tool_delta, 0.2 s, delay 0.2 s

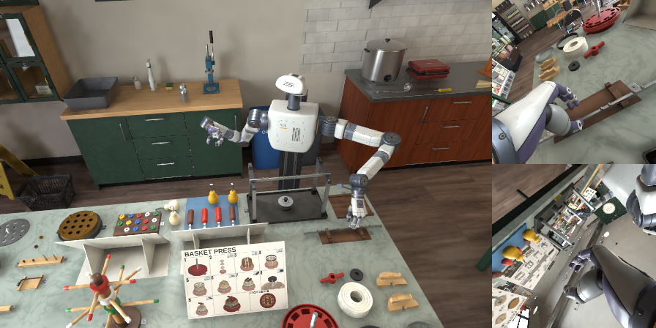R -232 1038 1528, -22 0 -97, 97 2 -22, 36, tips 15 21 124, 24 72 125, 6 72 125, -10 40 66, -21 39 59. L 502 1199 1014, -18 98 -4, -9 3 100, 26, tips 15 -26 124, 23 -67 125, 6 -67 125, -9 -40 66, -21 -39 60. Base. Camera 1274, -2 62 78, 100 3 0

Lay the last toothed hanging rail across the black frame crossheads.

R500500500500500500501t500500500i500500500m500501500r500500500l500500500 L502502515502501499501t500500500i500499500r500500500l500500500 B500500500
